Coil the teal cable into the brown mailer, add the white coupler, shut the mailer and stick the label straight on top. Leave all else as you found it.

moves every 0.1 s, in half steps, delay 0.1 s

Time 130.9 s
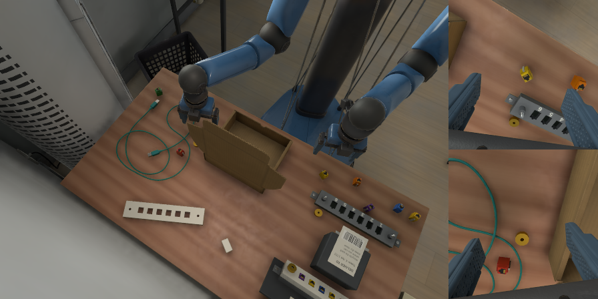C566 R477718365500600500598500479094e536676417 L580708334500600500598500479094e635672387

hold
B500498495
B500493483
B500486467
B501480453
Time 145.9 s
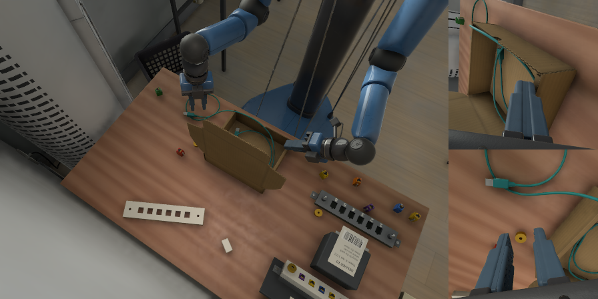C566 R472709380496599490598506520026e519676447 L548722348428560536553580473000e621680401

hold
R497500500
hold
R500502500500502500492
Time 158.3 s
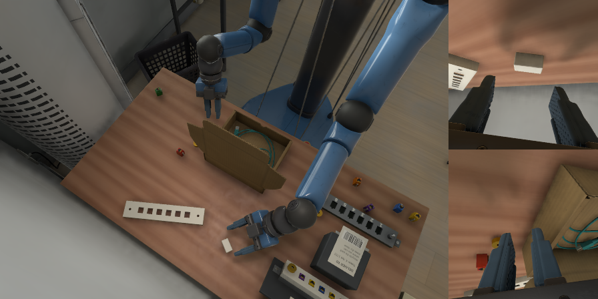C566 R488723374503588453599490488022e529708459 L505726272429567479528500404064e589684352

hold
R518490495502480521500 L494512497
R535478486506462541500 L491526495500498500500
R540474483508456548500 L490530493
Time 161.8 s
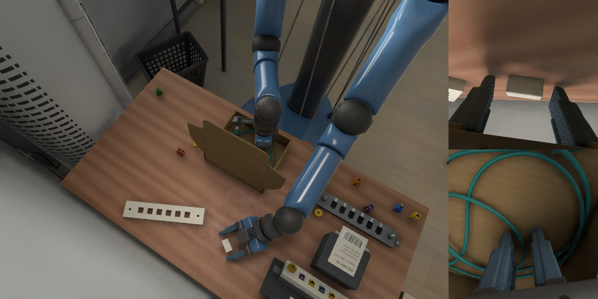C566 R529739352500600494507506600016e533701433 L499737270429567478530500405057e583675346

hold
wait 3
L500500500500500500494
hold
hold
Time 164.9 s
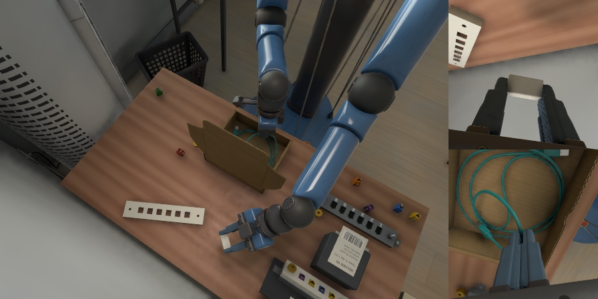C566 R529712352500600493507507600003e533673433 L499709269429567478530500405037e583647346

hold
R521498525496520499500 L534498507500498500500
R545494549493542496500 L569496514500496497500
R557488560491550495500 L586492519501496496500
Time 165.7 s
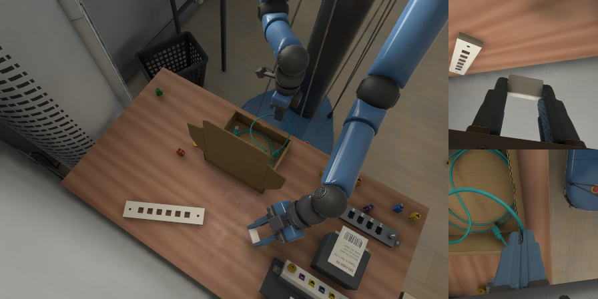C566 R544706368501599483556513582003e537679453 L523707274432569476533500406037e600666360

R492504503502552491500 L580496525501496496500
R465524482507552493500 L577496535503498494500
R447538466508554494500 L570496545504500493500
R439544460505554494500 L565498554504500493500
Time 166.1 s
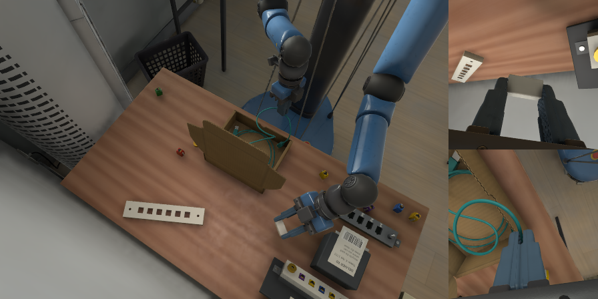C566 R541709368501599485584508554003e536679450 L540706281436573475535500407037e609672370

R433544463501554496500 L560500562502500491500
R428536467497554497500 L551498568502500491500
R421528471496554496500 L544498573504500490500
R418524468496554496500 L535502578504506490500
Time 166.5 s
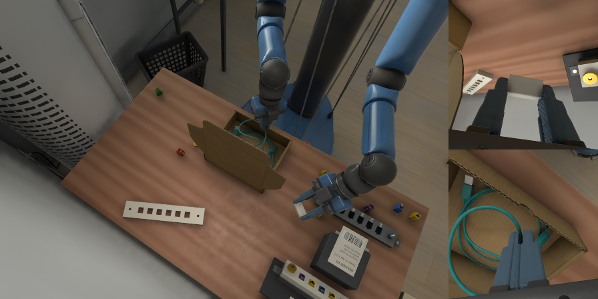C566 R526718359499599486599504515003e533677445 L553706295441577477536499407037e615678384

R420522463496554496500 L522504583504514490500
R424528458496554496500 L512506584505518488500
R432542459494554495500 L504506588504520487500
R448560468494554495500 L499506591504520487500
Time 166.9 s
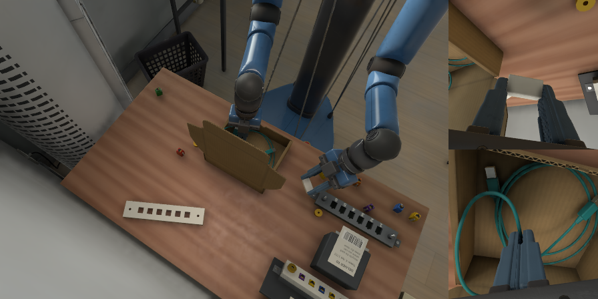C566 R509724351496599484596499474003e528675437 L558707313446582484527499404037e619680395

R465572479494552495500 L500506589504518487500
R483552489496534496500 L500504559504514493500
R496520499 L500502524
R501502499497502500500 L500500503
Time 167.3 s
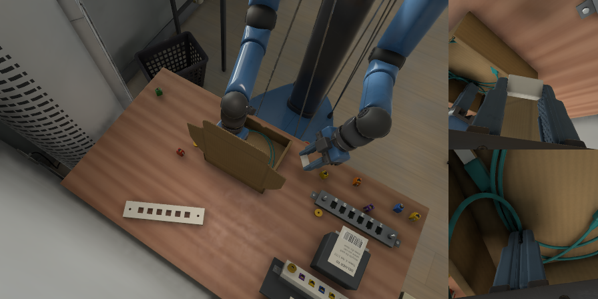C566 R502736347495598483584495445003e526673435 L558708328450586492515500401037e621680401

R501500499
hold
R501500501501502501500
R519488503504520498500
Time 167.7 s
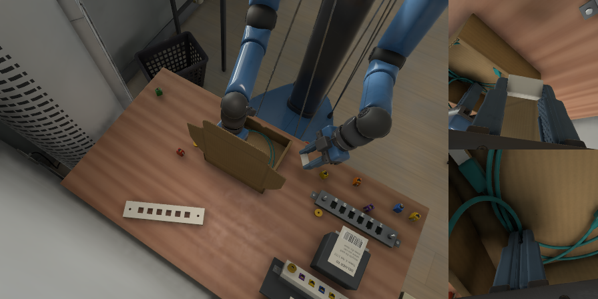C566 R502736347495598482583494445003e526674435 L558708328450586493515500401037e621680401

R538474502507544498500
R550472505510556498500
R554476509511558497500
R554484514511558494500
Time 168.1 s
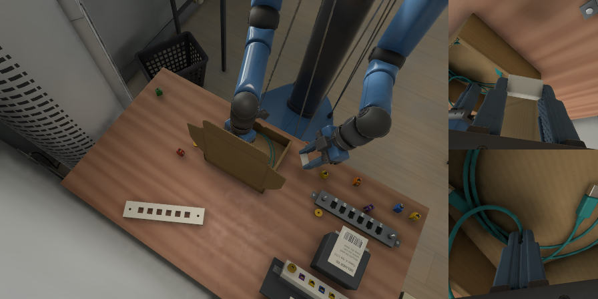C566 R510732348491599490561497421003e530673433 L558708328450586492515500401037e621680401

R552490517512558492500
R549496523511558491500
R542502528511558491500
R517508529510558492500
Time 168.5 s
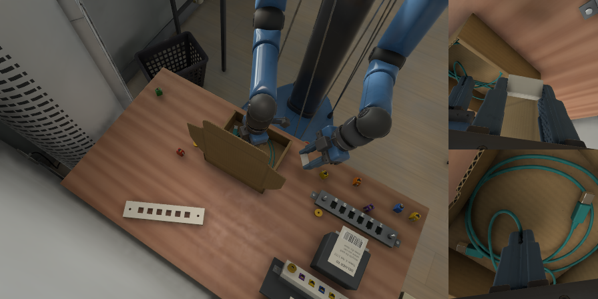C566 R522730353495600501521502402003e532672431 L558708328450586492515500401037e621680401

R484514526508558491500
R467516527507558490500
R465516530507558493500
R472520531505558494500
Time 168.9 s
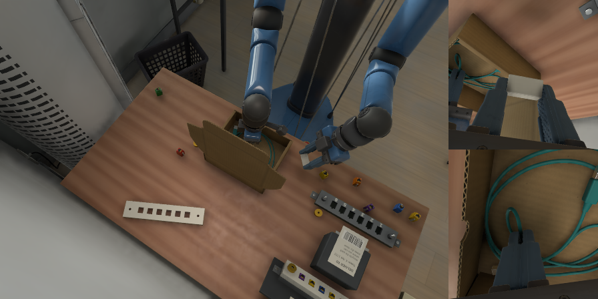C566 R519733358504600508477509403003e529673433 L558708328450586492515500401037e621680401

R483524531504556493500
R492516520503536494500
R500506508501514499500
hold
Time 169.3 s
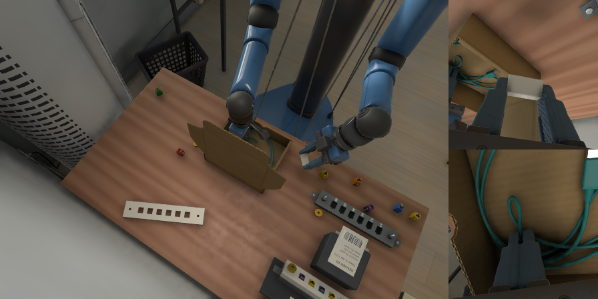C566 R515737364511599508447513416003e528674436 L558708328450586492515500401037e621680401

R500500500
R499500499500498500529
hold
hold
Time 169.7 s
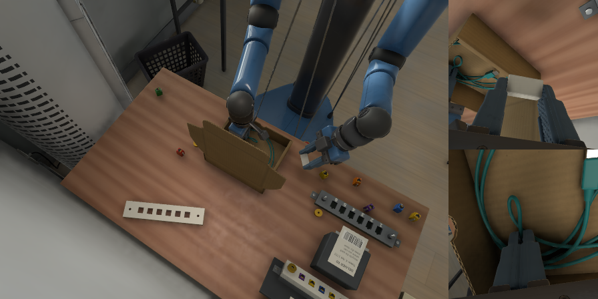C566 R515737364511599508447513416003e528674436 L558708328450586492515500401037e621680401

hold
hold
hold
R500498500
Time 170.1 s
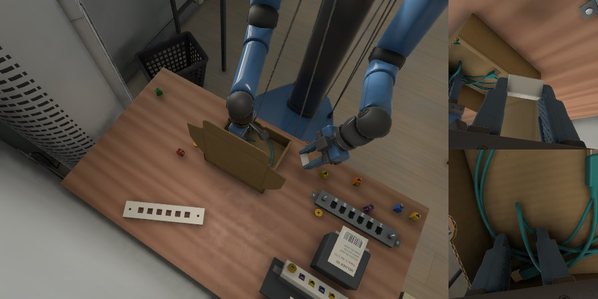C566 R515737364511599508447513416032e528674436 L558708328450586492515500401037e621680401

R500470500496500502500
R500434500493500502500
R497416500490500502500
R496418502490498502500
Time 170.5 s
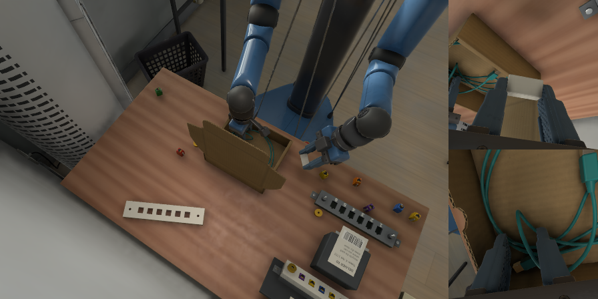C566 R515727363510599504447509416032e528675439 L558708328450586493515500401037e621680401

R489436506489478509500
R478458510488450516500
R471474514488430522500
R468480517487424523500
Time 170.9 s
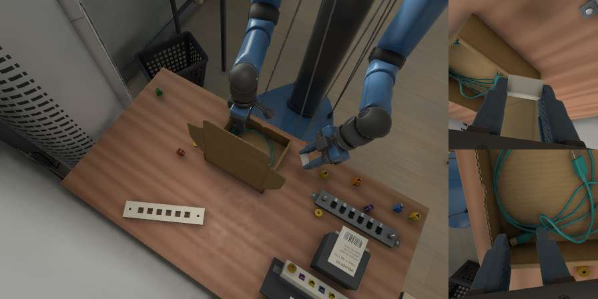C566 R512715365501600496470497405032e529677443 L558708328450586493515500401037e621680401

R468480517487422523500
R467480516488422525500
R468482517488422525500
R470482516487422523500
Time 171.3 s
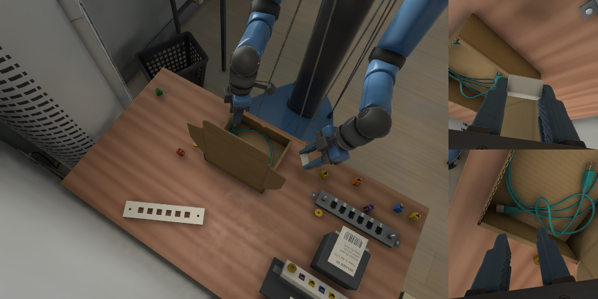C566 R504710369489598483530487405032e531679453 L558708328450586492515500401037e621680401

R470482516486420525500
R472482515488424525500
R482486511492450517500
R494494503496480507500
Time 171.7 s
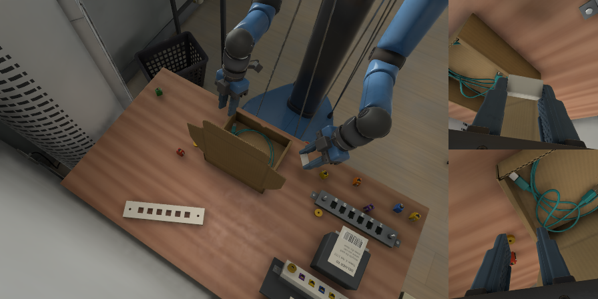C566 R498707372486593467578489438032e533680462 L558708328450586492515500401037e621680401

hold
hold
R486478501485514475500 L463506526499504499500
R472454501467526451500 L427512550499510499500
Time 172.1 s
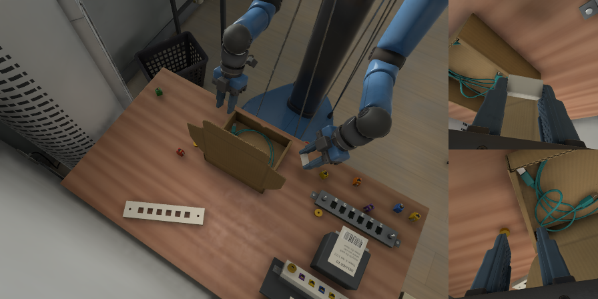C566 R498706372488593464580487441032e533680462 L557708329450586492515500401037e621680402

R463444502459530444500 L414512559500512500500
R463442502459530444500 L411512559501512499500
R465442500462530444500 L415516558501512499500
R464440497459530444500 L420522552500510500500
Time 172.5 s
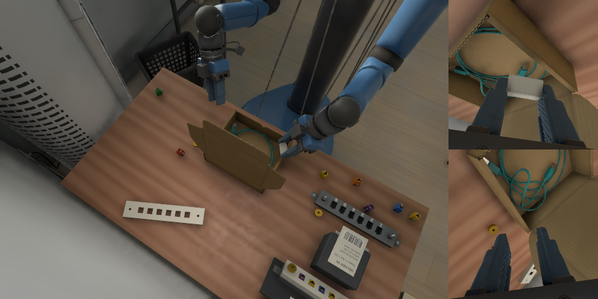C566 R490693372513577438549440437032e531680463 L538711342452587497506500400037e618680400

R463438499459530444500 L432538539500508500500
R460436502459530444500 L445558528
R459436503459530444500 L457576518
R462442503464528448500 L468586509
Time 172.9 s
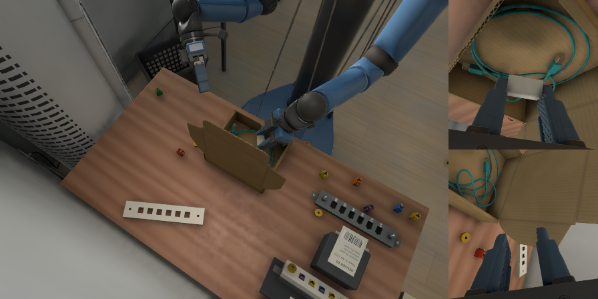C566 R481680372523545414503411454032e530680465 L524722350452588499501500400037e615680399

R477464501477516468500 L479572502
R493488499491506489500 L487548499
L494524497
L500508497500502500500
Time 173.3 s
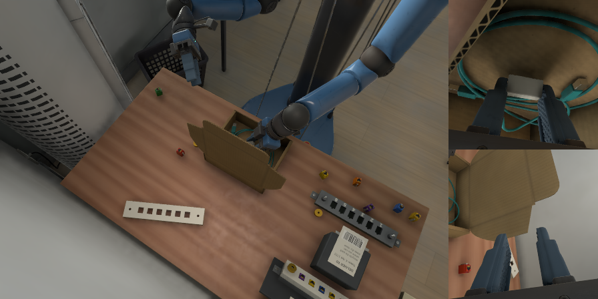C566 R477673373521528406480407468032e531680466 L519735351452587499501500400037e613680398

hold
L501500501500500500500
R500500500500500500540 L501500501500500500512
R500498500500500500540
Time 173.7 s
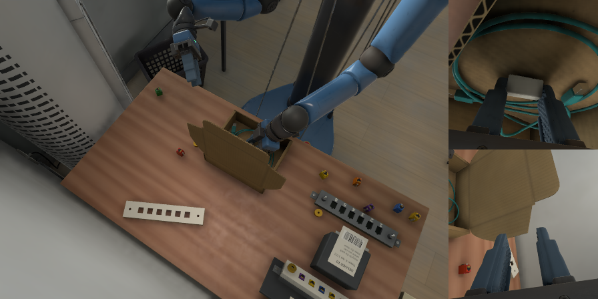C566 R477673373521528406480407468032e531680466 L519736351451587499501500400037e613680398

R500498500500500500540
R500500500500500500540
R500500500500500500538 L500498500
hold
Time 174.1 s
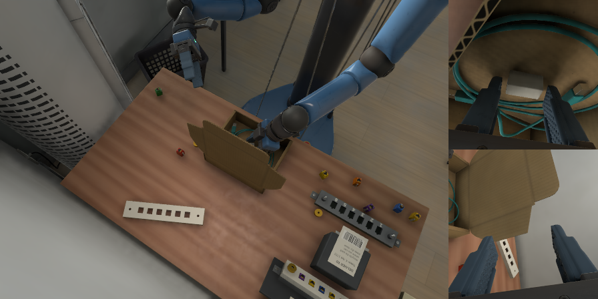C566 R477673373521528406480407468078e531680466 L519736350452587500500500400049e613680398

hold
hold
L500494500
L500466500
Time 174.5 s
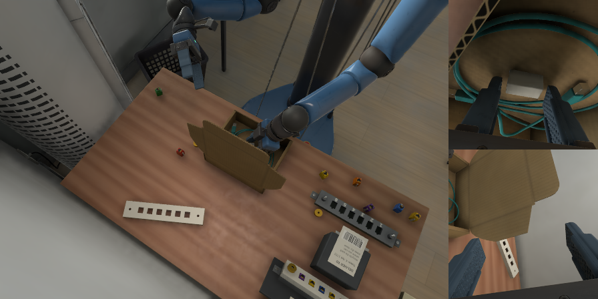C566 R477673373521528406480407468094e531680466 L519735350451587500500500400049e613680398

L500436500
L500424500
R504498496 L501426499501498501500
R523496466499500501500 L515440489504492504500
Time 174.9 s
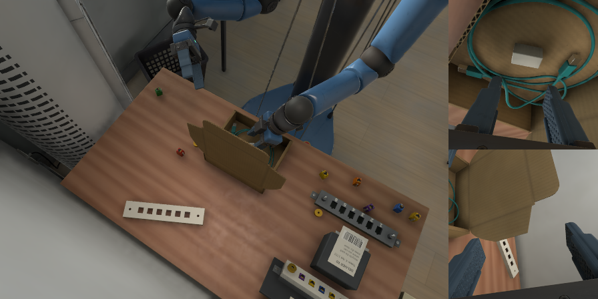C566 R477673372521528406480407468094e531680466 L520720350451587499501500400049e612679397

R542492433497500503500 L532460477509484508500
R552490420497500503500 L553486462513474515500
R553488418496500502500 L567502450518466519500
R552490420494500503500 L573508447519464520500
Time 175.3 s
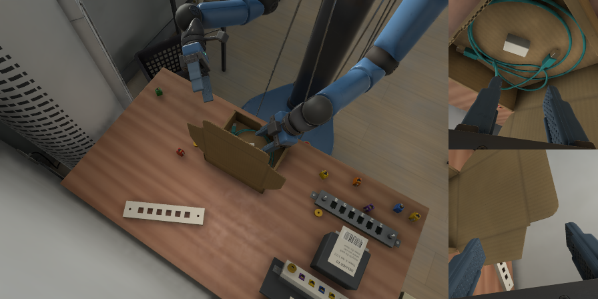C566 R487671356520526406482406470094e531680464 L530715343443582498519511402049e618680401

R549492420 L571510449518464519500
R539496425496500502500 L562514456515468516500
R531502431 L548522465512476514500
R521508432 L526534480507486507500
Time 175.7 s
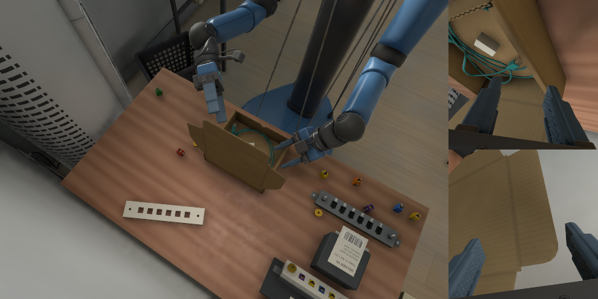C566 R496671339520524405484405473094e528680458 L544719333434574493539526412049e623680406

R516512438 L508538494
R508508464 L501526499
R502502489
hold
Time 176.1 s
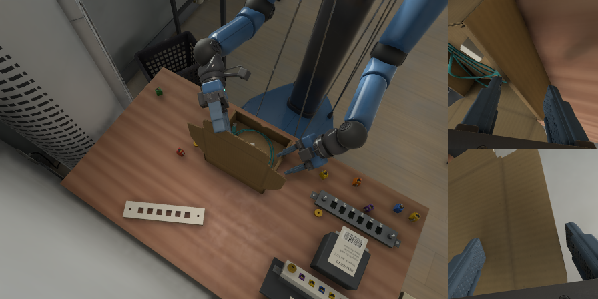C566 R498672331520524405483405473094e526679453 L545724332433574493540528413049e623680406

hold
R500508497496500504500
R498514496489500509500
R501512501482500511500
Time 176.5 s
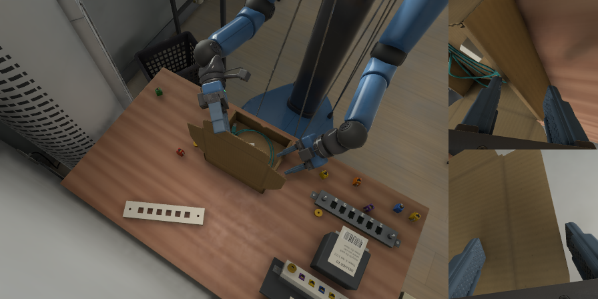C566 R498674330519521404487404477094e527679454 L545724332433574492540528413050e623680406

R505506507477500514500
R506508511474500517500
R508510512471500517500
R511520521477500514500
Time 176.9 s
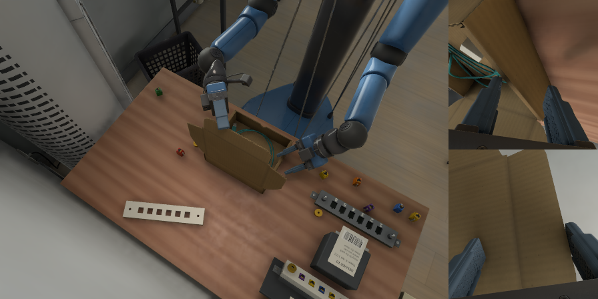C566 R499675333518503402498400497094e530680459 L545724332433574492541528413049e623680406

R515534528485502511500
R518554530
R518576530503500500500 L500502500
R509574517
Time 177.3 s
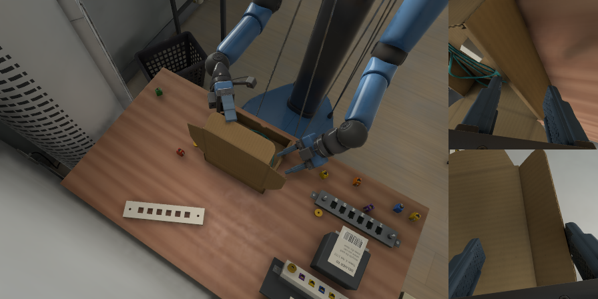C566 R503683339518496402503400505094e534680465 L545724332433574492541527413049e623680406

R502560504503500500500
R500536500
hold
hold
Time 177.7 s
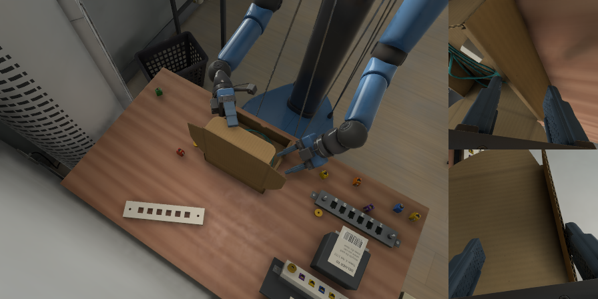C566 R504691340517495402504400505094e534680465 L545724332433574492540528413049e623680406

hold
R500506500
R500502500 L500502497499500499521
R499482499
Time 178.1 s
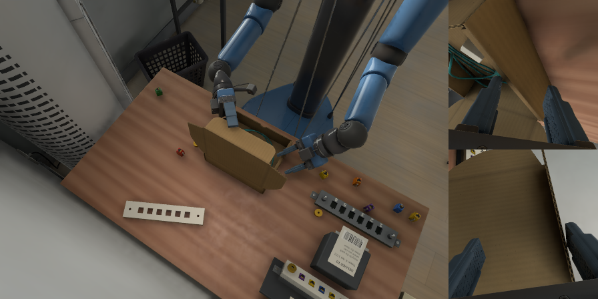C566 R504691340517496402503400505094e534680466 L545724332433574492540527413050e623680406

R498456496
R491438483
R482434481 L501494499
R471450517501498501500 L508466494
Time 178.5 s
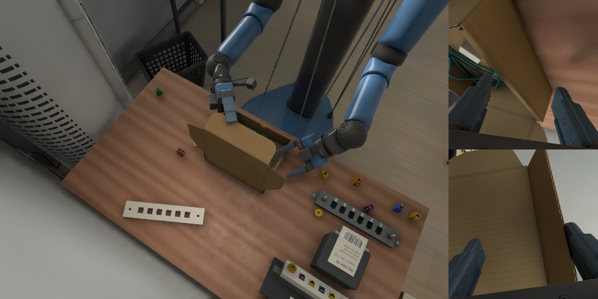C566 R502679337518497402503400504094e533680464 L545724332434574492540527413071e623680406

R463468556502496510500 L514438488
R459484557509486541500 L509426478494508500500
R457494542519474571500 L499428472490514499500
R450502531525468585500 L490432464487518496500
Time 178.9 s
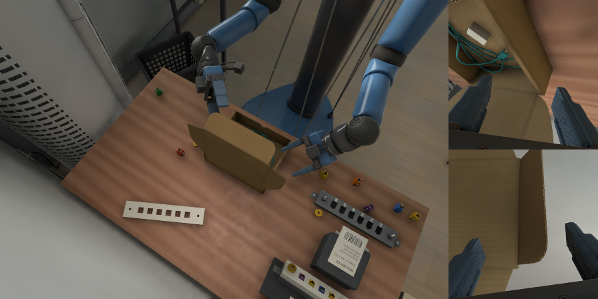C566 R493674348527511404532405498094e530680463 L547709327433574492536523410071e621680402

R445506525525466588500 L487434458484520496500
R443506524525466588500 L487432458486520498500
R446502524524466590500 L487430461486520498500
R454502515521458584500 L487430464484520496500
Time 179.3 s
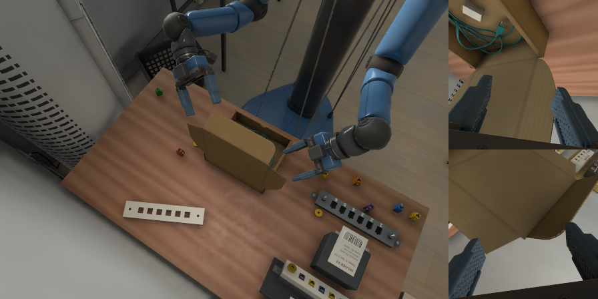C566 R481676354529548418585447499094e518677453 L544694318434575494522512403071e615679389

R465506500518450578500 L487432464484520496500
R472510483516442574500 L487432461484520496500
R479510473516442566500 L488438462486518498500
R489506479510462539500 L492462476492510500500
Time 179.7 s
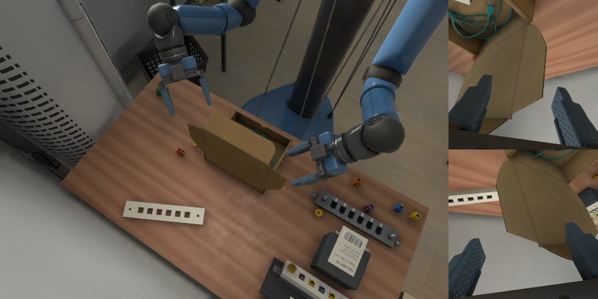C566 R474677351525573437594497534094e508671440 L541679310435576495507500400071e609675376

hold
hold
L502498504
hold
